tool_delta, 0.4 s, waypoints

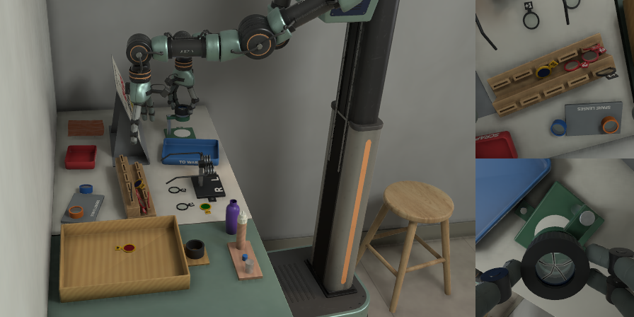R -139 949 1996, 0 100 0, -80 0 59, 51, tips 0 -35 145, 12 33 147, -12 33 147. L -228 829 1595, 1 100 0, -15 0 -99, 126, tips 0 75 145, 12 -74 147, -12 -74 147. Base. Camera 1065, 3 50 87, 100 -6 0

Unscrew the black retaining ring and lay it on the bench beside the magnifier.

R499501499500500396481t500537486i500471491m500472491 L500500500 B500500500
